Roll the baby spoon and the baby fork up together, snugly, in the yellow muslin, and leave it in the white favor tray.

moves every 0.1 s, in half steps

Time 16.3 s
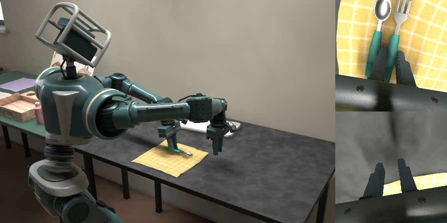C522 R545690608500600501438500422024e520611541 L498701635515598488438500422019e433633689

hold
L500502502
R498500502500500500506 L500500500
R496502508 L498482500
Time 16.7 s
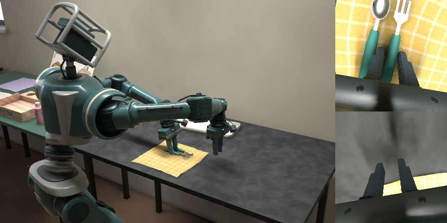C522 R544690608500600500438500422027e520611541 L498703635516598488438500422023e433634689

R491504519 L498460504
R486506531500500502500 L497448524502500502500
R483508543502500504500 L495454548502500504507
R477510553504500506500 L490474573504500506500
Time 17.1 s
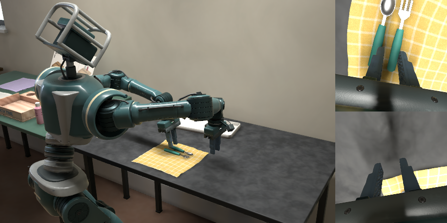C522 R542691614499600501438500422030e521612546 L498694640515598489438501422029e431629692

R474510562506500506500e505504550 L487496585504500508500
R470512566506500508500e503506552 L487508585506500508500
R472512566504500506500e501508552 L489510579504500508500
R475512558504500506500e501512546 L492508567504500506500
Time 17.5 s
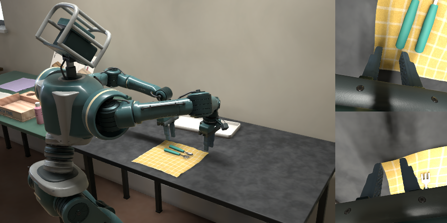C522 R536693627494600504438500422030e521613557 L495694657509599492437500422030e426628698

R479508547504500504500e498506536 L493506552
R488504527 L496504528502500502500
R497502510
R502498502
